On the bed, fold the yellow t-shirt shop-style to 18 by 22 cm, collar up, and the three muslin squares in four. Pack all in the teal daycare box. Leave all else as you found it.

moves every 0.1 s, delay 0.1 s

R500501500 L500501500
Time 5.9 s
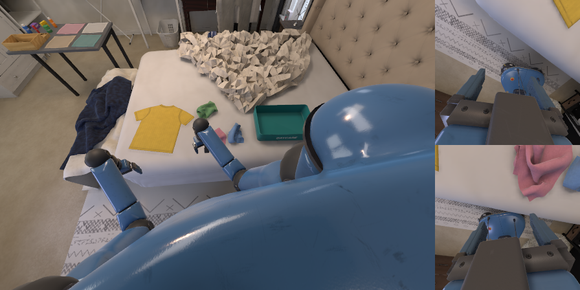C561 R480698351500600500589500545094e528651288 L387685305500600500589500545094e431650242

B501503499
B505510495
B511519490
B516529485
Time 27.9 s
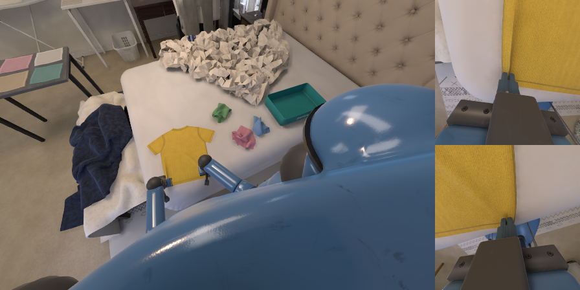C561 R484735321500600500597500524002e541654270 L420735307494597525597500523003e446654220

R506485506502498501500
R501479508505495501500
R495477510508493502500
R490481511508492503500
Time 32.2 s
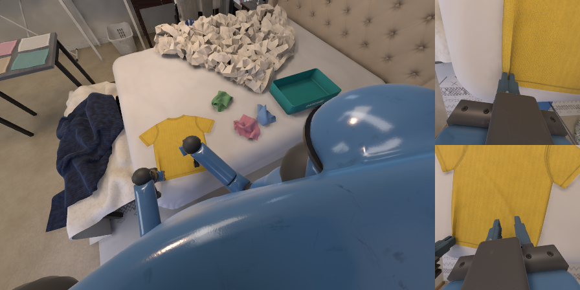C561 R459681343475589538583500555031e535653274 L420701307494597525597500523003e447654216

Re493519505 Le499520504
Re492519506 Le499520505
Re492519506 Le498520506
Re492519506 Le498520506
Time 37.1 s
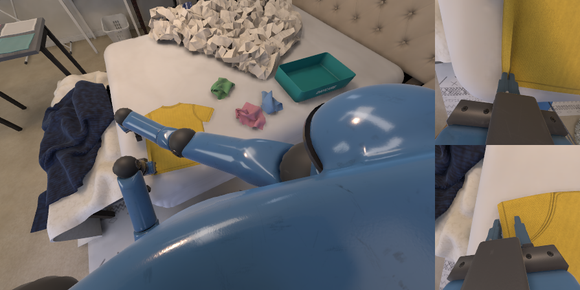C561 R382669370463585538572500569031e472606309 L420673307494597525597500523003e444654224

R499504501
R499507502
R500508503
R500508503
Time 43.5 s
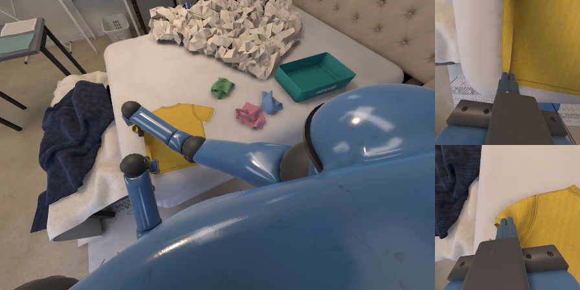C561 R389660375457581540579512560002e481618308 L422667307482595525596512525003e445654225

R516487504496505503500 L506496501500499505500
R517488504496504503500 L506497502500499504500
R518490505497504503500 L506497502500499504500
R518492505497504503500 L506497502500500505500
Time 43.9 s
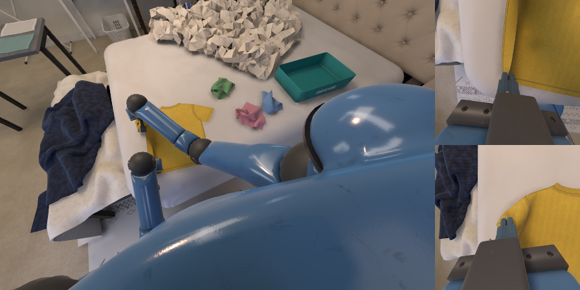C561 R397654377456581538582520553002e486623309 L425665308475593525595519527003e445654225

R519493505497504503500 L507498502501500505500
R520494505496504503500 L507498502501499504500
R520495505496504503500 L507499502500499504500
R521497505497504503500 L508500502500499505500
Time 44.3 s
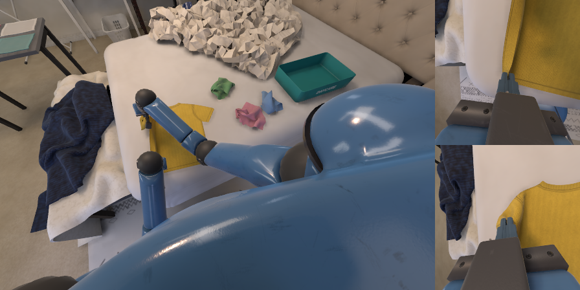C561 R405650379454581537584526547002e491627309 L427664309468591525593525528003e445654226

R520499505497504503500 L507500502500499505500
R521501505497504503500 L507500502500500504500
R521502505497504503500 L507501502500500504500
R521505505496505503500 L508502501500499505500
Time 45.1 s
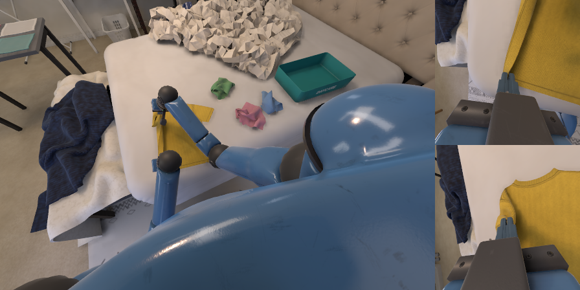C561 R424651383451580535586539533002e503635309 L434664310455586525588538530003e447653227

R519511505496505503500 L506504501500499505500
R518514504496505503500 L506505502500500505500
R515515504496505504500 L506505502500500505500
R513516503496505504500 L505505501500499505500
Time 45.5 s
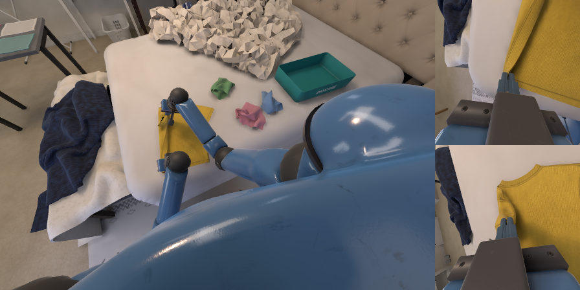C561 R432656385449579534586545524002e509638308 L437665311448582524584545530003e447653228

R512518502496505504500 L504506501500499505500
R510519501496505504500 L503506501500499505500
R507519501496505504500 L502507500500499506500
R505518501497504503500 L502506500500499505500
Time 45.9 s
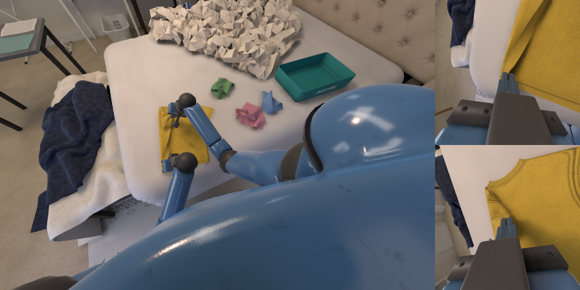C561 R436663386447578533584552515002e514641306 L438667312441577523580551532003e448653228

R503514501498503502500 L501505500500500503500
R502510500498502502500 L500504500500500502500
R501505500499501501500
R500502500
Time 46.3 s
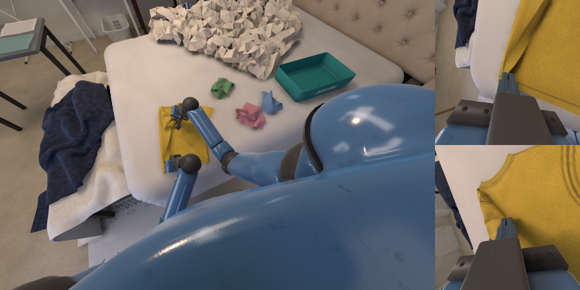C561 R438669386445577532583555509002e516643304 L439669312438575523577555532003e448653228

hold
hold
R498500500500500500510 L499500500500500500510
R497499500500500500515 L498499499500500500514
R498498500 L499499499
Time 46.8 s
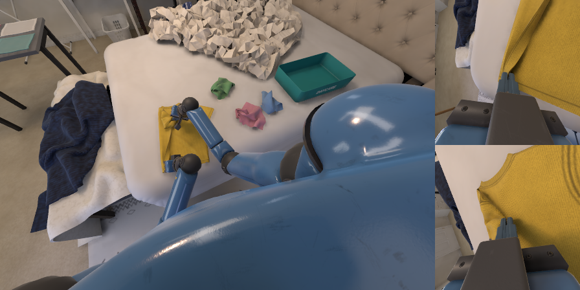C561 R437668386446577532583555509002e516643304 L438668312438575523577555532003e448653228

R501499500500500500522 L501500500500500501521
R506499501 L505500501
R510500503 L508501502
R511500504 L509501502
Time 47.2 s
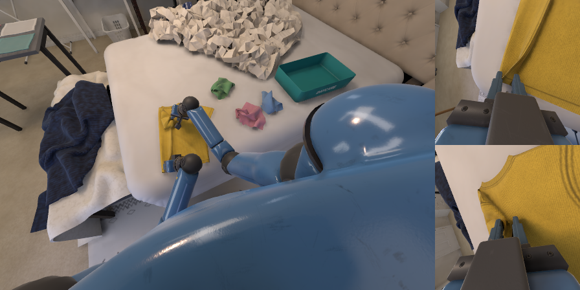C561 R439667386446577532583555509024e516643304 L440668312437574523577555532024e448653228

R510500503 L509501502
R510500502 L509501502
R510501503 L508501502
R510501503500500500503 L507502503500500499503
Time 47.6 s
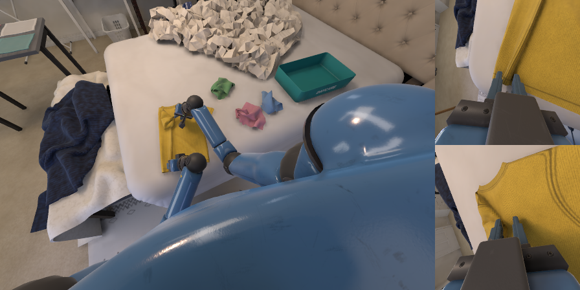C561 R443667388446577533583555509024e518643304 L444668313437574523577555532024e449653230

R510500502 L507502503
R509500502 L507501502
R509499503 L507500501
R509498502 L507499501
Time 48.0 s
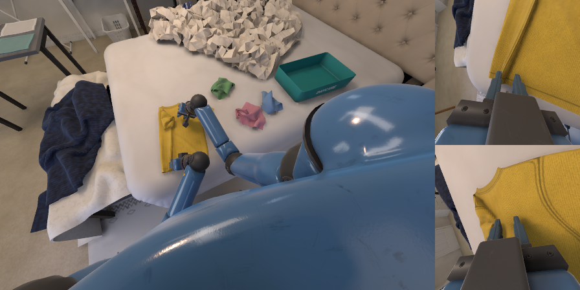C561 R447667389445577533583555509027e520644304 L447668314438575523577555532027e451653232

R509497502 L506498502
R508496502 L506497503
R508495502 L505497502501500500500
R508495502 L503499501
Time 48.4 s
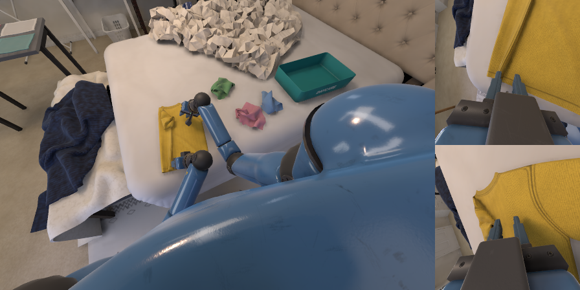C561 R451665390445577533583555509027e521644304 L449666315438575523577555532027e452653234

R507495502
R504497501 L500501500
hold
hold
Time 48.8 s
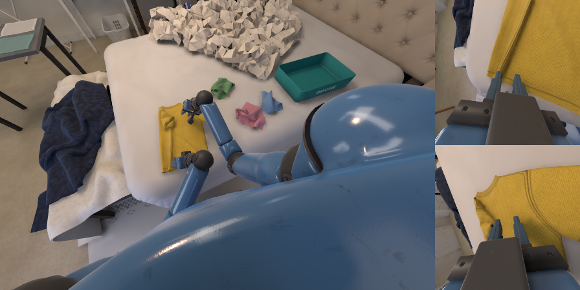C561 R454663390445577533583555509027e522644305 L450666315438574524577554533027e452652234

R500500499500501499503 L498500499501501499500
R500498498500501498505 L496498497502502497494
R498496495499502496500 L493496495504502495500
R496495492499503495503 L489494495507503493487
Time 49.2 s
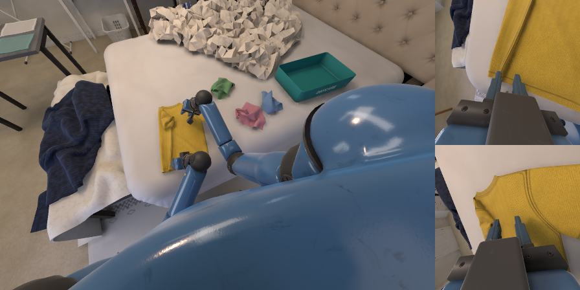C561 R454662389448579533584553508032e522644304 L449665314440576527580551532027e451653233

R495494489499504494500 L486494494507504490500
R494494487498505492504 L484495493507504489483
R491494487498505491500 L484497493506504489500
R488496487498505491503 L483498494505504488500
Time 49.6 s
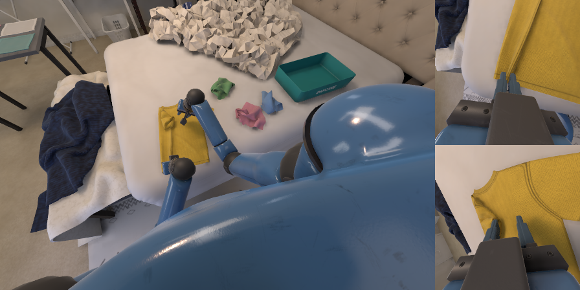C561 R451659385459584534590544501039e518643304 L442662311454580538588535532008e446654224

R485496486498506490500 L480500495504503486500
R483497484497507489503 L478501496504504485500
R481496482497507488500 L477501496504504486500
R480497481497507488500 L479501497504504487492
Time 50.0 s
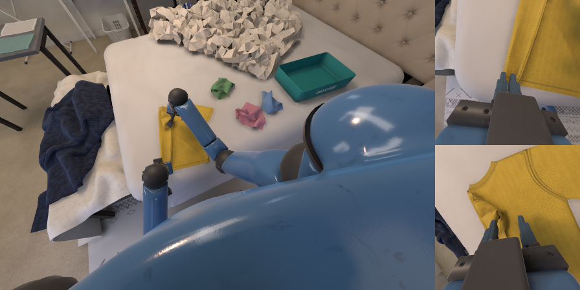C561 R444657378476591534595529491045e509640305 L433662309475586545595513528008e445654215

R479498483498507489500 L485500498503503491500
R480501485498506489500 L492500499501501495500
R480505487498505490500 L497501500
R480509489498505492503 L499501500500500499500
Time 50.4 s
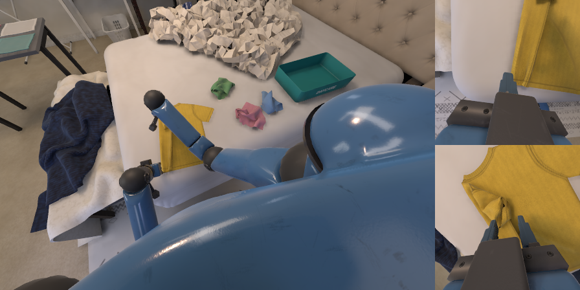C561 R435656371495594532597512481045e498633306 L428662308487587548597501525000e447653212

R482512492498505493500 L500501500
R484514494499504494500
R487512496499502496500
R492508498499501498500
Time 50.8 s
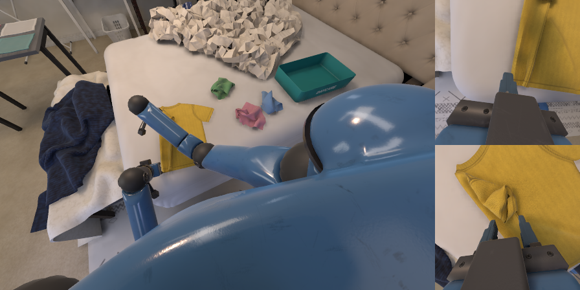C561 R428661368507595530597501474048e488627306 L428662308487587548597500525000e447653212

hold
R499502500
hold
hold
R500502500
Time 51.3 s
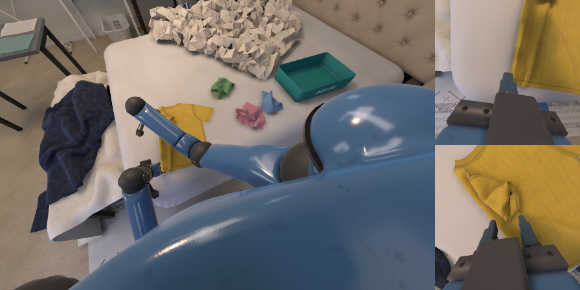C561 R426662367508595529596500473048e486624306 L428662308487587548597500525000e447653212

R500505500
R500509500
R500511499500500500497
R500511499
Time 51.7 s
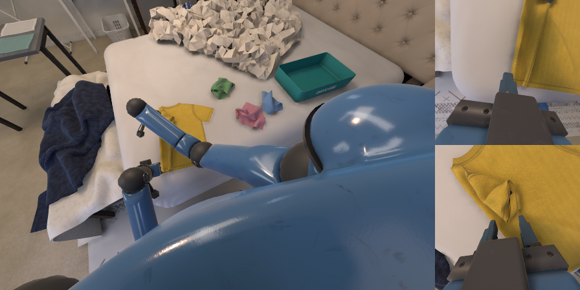C561 R426665367508595529596500473048e486625306 L428662308487587548597500525000e447653212

R500511500
R500509500501500500500
R500506500
hold
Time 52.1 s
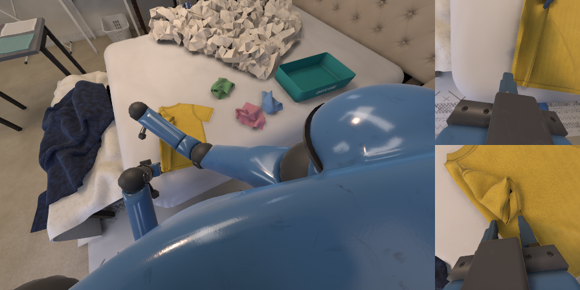C561 R426669367508595530596500473045e487626306 L428662308487587548597500525000e447653212

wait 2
R499501500500500500493
hold
R500501500
hold
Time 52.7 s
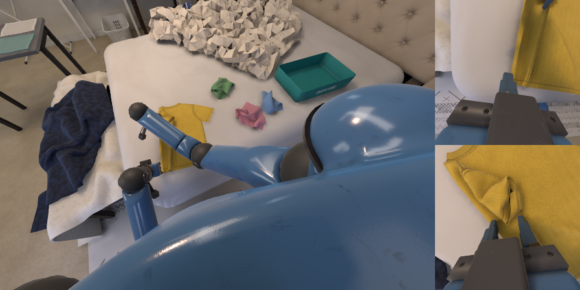C561 R426669367508595530596500473039e487626305 L428662308487587548597500525000e447653212

hold
hold
R500501500500500500492
hold
hold
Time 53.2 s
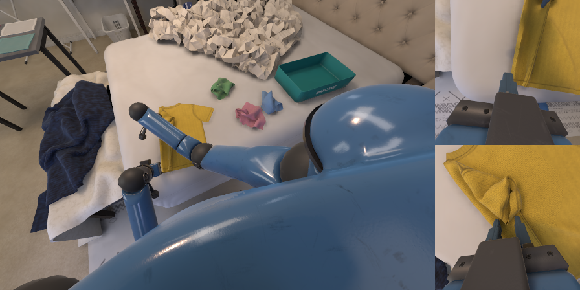C561 R426669367508595530596500473030e487626305 L428662308487587548597500525000e447653212

hold
R500501500500500500493
hold
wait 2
R500501500500500500492
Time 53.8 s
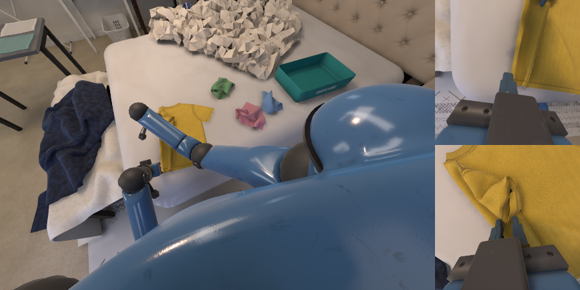C561 R426669367508595530596500473023e487626305 L428662308487587548597500525000e447653212

hold
hold
hold
R500501500500500500493
hold
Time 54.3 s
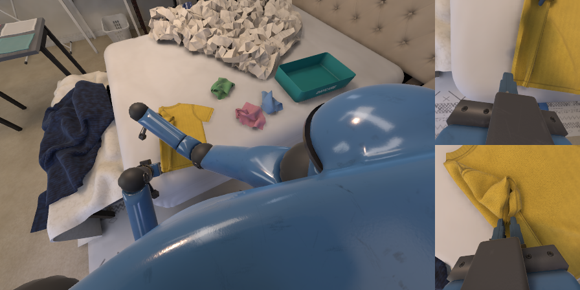C561 R426669367508595530596500473015e487626305 L428662308487587548597500525000e447653212

R500501500500500500503
hold
R500501500500500500495
hold
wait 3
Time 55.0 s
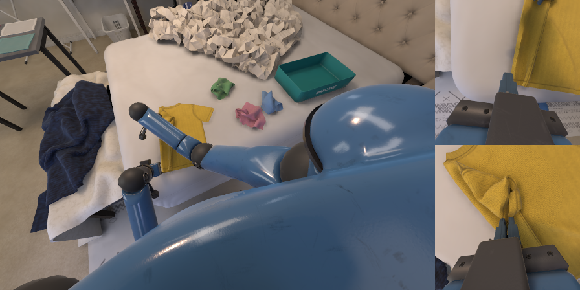C561 R426669367508595530596500473002e487626305 L428662308487587548597500525000e447653212

hold
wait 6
R500499501
R501496501
R502493502
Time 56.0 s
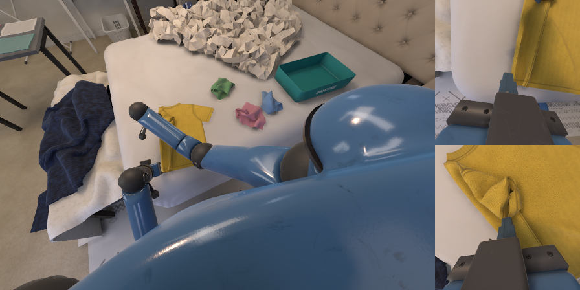C561 R426668367508595530596500473000e487626306 L428662308487587548597500525000e447653212

R503491502
R502492502
R502495502
hold
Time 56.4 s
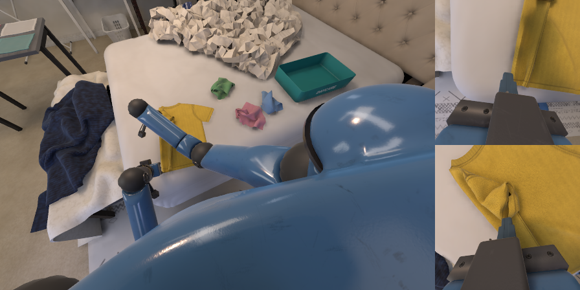C561 R427665368508595530596500473000e487626306 L428662308487587548597500525000e447653213

hold
hold
R499500500500500500513
R498499501500500500533
R497499501499500500500
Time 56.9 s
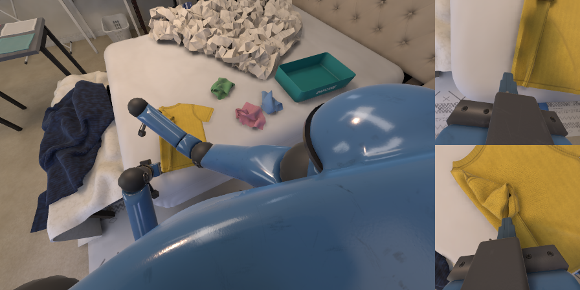C561 R427664368508595530596500473000e487625306 L428662308487587548597500525000e447653212

R497500501498500500540
R498502502496500501529
R499503501494500502524
R500504501494500502500
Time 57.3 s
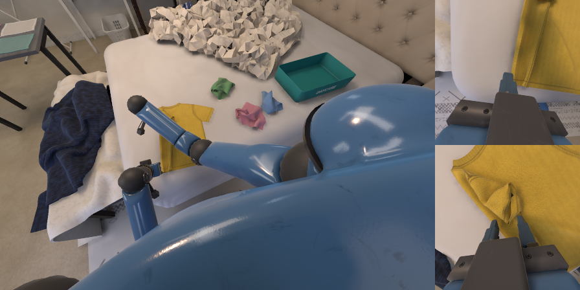C561 R426664369507596526596500473049e486623308 L428662308487587548597500525000e447653213

R500505500495500501500
R500507500
R500510500499499500500
R500513500
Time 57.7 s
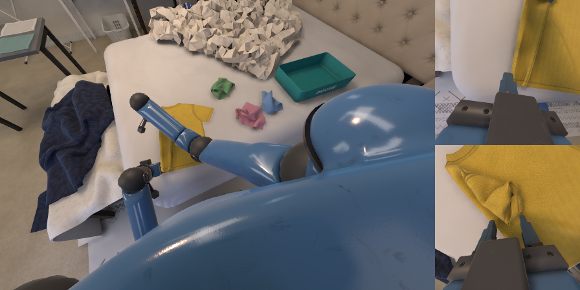C561 R426666369506598520596499474052e486622310 L428662308487587548597500525000e447653212

R500513500
R500511500
R500508500
hold
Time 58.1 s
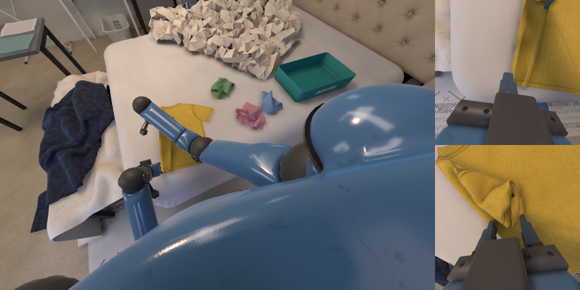C561 R426671369506598520597499474052e487622310 L428662308487587548597500525000e447653212

hold
hold
R500501500500500500490
R500501500500500500490
R500501500500500500490
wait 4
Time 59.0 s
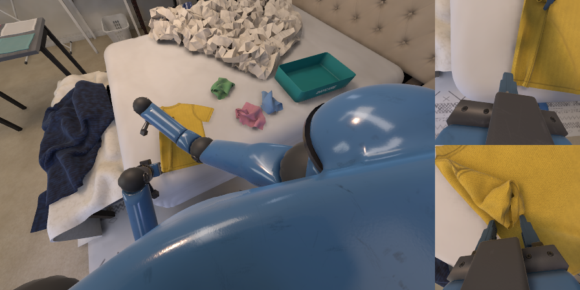C561 R426671369506598520597499474052e487623310 L428662308487587548597500525000e447653212

R499501500500500500503
R500501500500500500494
R500501500500500500490
R500501500500500500490
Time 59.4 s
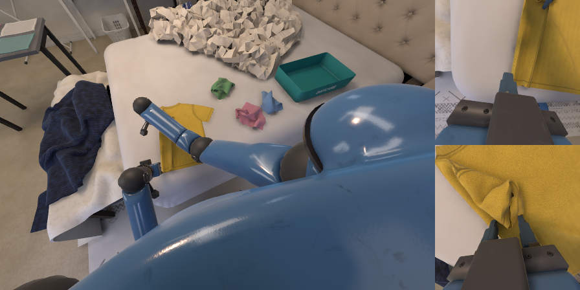C561 R426671369506598520597499474045e487622310 L428662308487587548597500525000e447653212

R500501500500500500490
hold
hold
R500501500500500500492
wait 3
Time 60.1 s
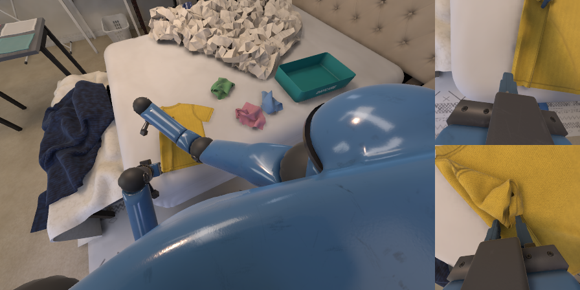C561 R426671369506598520597499474035e487623310 L428662308487587548597500525000e447653212

hold
R500501500500500500503
R500501500500500500493
hold
hold
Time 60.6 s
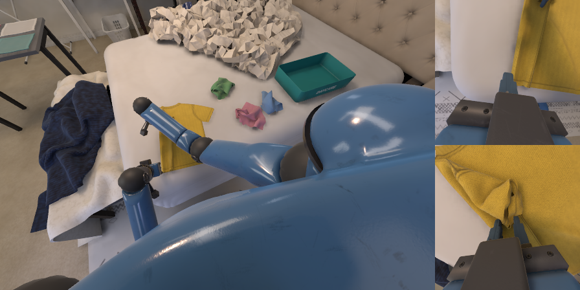C561 R426671369506598520597499474029e487623310 L428662308487587548597500525000e447653212

R499501500500500500490
hold
R500501500
R500501500500500500492
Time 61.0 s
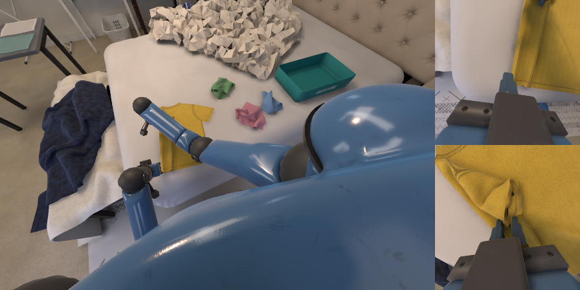C561 R426671369506598520597499474020e486622310 L428662308487587548597500525000e447653212

hold
R500501500500500500503
hold
R500501500500500500496
hold
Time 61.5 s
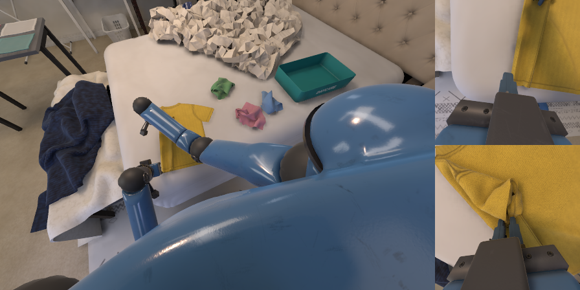C561 R426671369506598520597499474015e487622310 L428662308487587548597500525000e447653212

hold
hold
R500501500500500500495
hold
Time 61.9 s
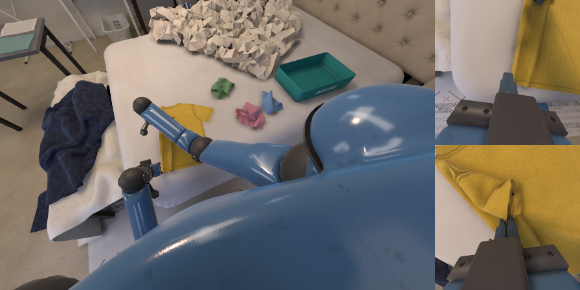C561 R426671369506598520597499474007e487622310 L428662308487587548597500525000e447653212

hold
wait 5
R500498500500500501500
R501495501500499502500
R502490502501497503500
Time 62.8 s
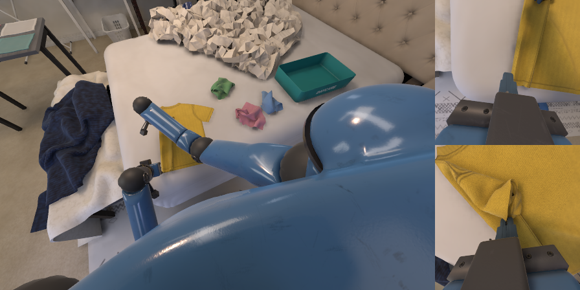C561 R426670369505598520597500474003e487623310 L428662308487587548597500525000e447653212

R503486503501496504500
R504484505501495505500
R506484507501494506500
R508484509501493507500
